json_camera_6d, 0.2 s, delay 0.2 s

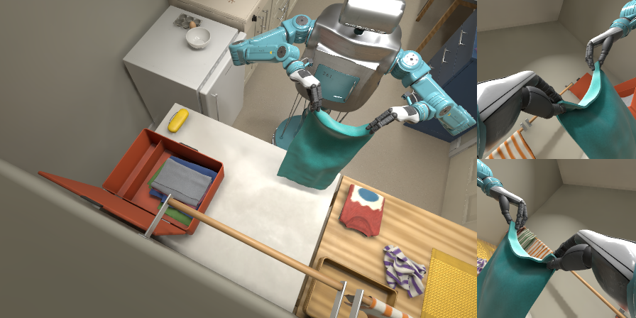R 266 -180 930, 25 91 33, 25 27 -93, 0, tips 20 45 125, 21 59 126, 5 49 125. L 450 -102 899, -71 51 49, 61 10 78, 0, tips 16 -40 125, 22 -50 126, 3 -49 124. Base. Camera 1278, 2 -41 -91
{"right": {"position": [0.266, -0.180, 0.930], "rotation": [0.935, -0.316, 0.161, 0.250, 0.266, -0.931], "gripper": 0.000, "thumb": [0.020, 0.045, 0.125], "index": [0.021, 0.059, 0.126], "middle": [0.005, 0.049, 0.125]}, "left": {"position": [0.450, -0.102, 0.899], "rotation": [-0.353, -0.855, 0.379, 0.612, 0.096, 0.785], "gripper": 0.000, "thumb": [0.016, -0.040, 0.125], "index": [0.022, -0.050, 0.126], "middle": [0.003, -0.049, 0.124]}, "base": [0.000, 0.000, 0.000]}

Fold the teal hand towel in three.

{"right": {"position": [0.266, -0.180, 0.930], "rotation": [0.935, -0.315, 0.161, 0.250, 0.266, -0.931], "gripper": 0.000, "thumb": [0.019, 0.078, 0.109], "index": [0.020, 0.037, 0.116], "middle": [0.005, 0.041, 0.120]}, "left": {"position": [0.450, -0.102, 0.899], "rotation": [-0.353, -0.855, 0.379, 0.612, 0.095, 0.785], "gripper": 0.000, "thumb": [0.019, -0.071, 0.109], "index": [0.019, -0.030, 0.116], "middle": [0.005, -0.040, 0.119]}, "base": [0.000, 0.000, 0.000]}
